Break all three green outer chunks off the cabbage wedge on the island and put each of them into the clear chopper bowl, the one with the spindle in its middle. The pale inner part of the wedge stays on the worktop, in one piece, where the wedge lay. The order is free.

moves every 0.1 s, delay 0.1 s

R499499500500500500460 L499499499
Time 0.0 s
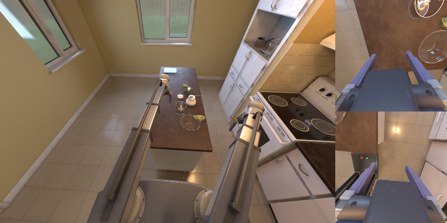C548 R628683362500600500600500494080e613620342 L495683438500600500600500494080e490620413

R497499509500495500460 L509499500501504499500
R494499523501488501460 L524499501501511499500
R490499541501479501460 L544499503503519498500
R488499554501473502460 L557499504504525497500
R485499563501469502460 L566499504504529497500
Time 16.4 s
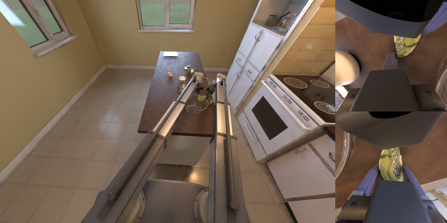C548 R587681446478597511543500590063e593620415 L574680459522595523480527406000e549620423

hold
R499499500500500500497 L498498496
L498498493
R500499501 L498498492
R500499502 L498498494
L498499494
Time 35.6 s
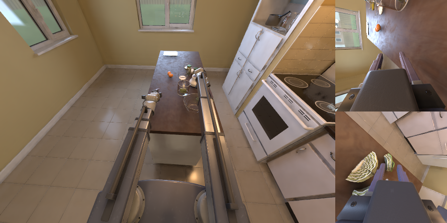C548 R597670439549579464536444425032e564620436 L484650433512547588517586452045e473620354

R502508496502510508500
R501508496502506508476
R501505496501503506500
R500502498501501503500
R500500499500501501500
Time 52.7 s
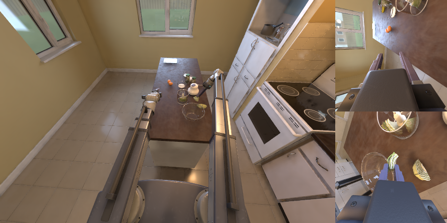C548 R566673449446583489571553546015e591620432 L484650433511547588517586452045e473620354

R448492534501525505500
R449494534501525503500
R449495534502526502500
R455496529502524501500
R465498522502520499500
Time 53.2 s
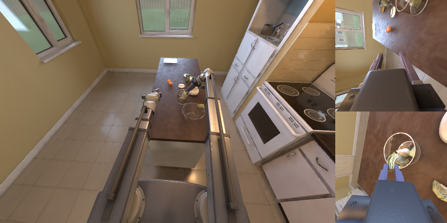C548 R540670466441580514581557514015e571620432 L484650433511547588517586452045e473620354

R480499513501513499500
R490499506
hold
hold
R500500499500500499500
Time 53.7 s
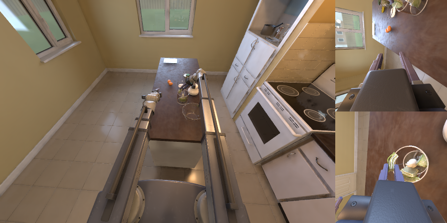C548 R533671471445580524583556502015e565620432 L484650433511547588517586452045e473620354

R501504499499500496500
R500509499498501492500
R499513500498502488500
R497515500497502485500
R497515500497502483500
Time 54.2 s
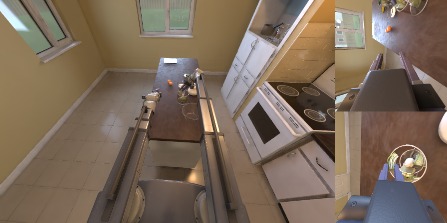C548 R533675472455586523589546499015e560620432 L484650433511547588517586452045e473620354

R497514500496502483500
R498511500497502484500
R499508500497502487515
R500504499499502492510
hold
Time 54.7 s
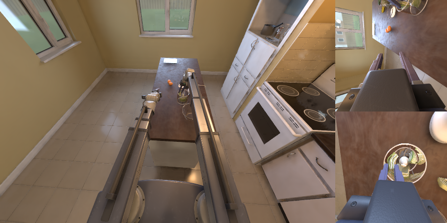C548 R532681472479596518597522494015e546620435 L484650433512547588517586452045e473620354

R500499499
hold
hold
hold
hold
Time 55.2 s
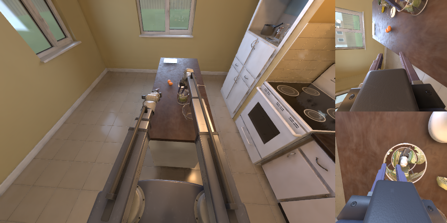C548 R532681472481596519598521494025e544620435 L484650433511547588517586452045e473620354

hold
hold
hold
R500495499506500503500
R500490499512501506500
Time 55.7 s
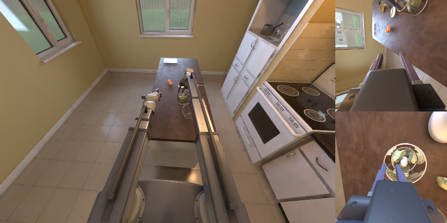C548 R532681472480596521597522494025e544620434 L484650433512547588517586452045e473620354

R501485498516502508500
R500481497517502509535
R500484487513500508500
R501488474507499507500
R502491459504498507500
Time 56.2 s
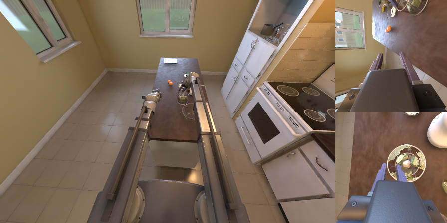C548 R532674467468585541594535499025e551620417 L484650433512547588517586452045e473620354

R503490449503497509500
R503487444504497510500
R503486448504498511500
R501487458504499509500
R501490470503500507500
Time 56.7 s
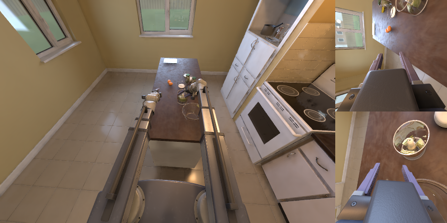C548 R533669444454577545587549505060e559620391 L484650433512547588517586452045e473620354

R500494484
hold
hold
R500499500
hold
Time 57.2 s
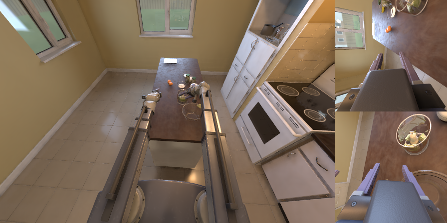C548 R533667440452575546585552505060e561620386 L484650433512547588517586452045e473620354

hold
hold
hold
R500499499
hold
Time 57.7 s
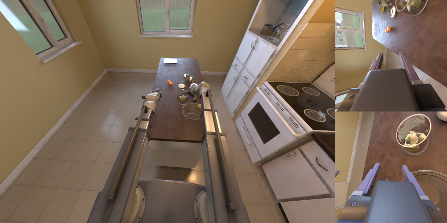C548 R533667440452575546585552505060e561620386 L484650433512547588517586452045e473620354

hold
hold
hold
hold
hold
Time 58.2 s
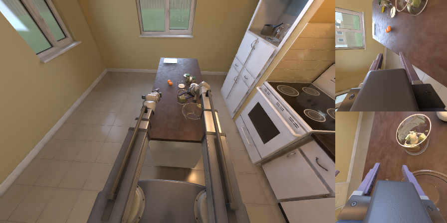C548 R534667439452575546585552505060e561620386 L484650433512547588517586452045e473620354

done
